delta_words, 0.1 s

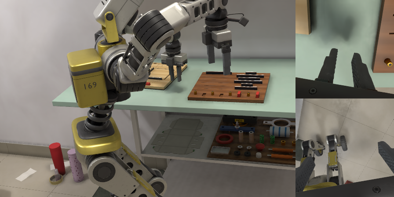R 169 485 1272, 0 100 0, 26 0 -97, 110. L 42 737 1822, 0 100 0, 84 1 -55, 26. Base. Camera 811, -5 41 91, 99 12 0

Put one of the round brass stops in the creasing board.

R right 0 L right 43 down 5 near 38 cw 1 B500500500
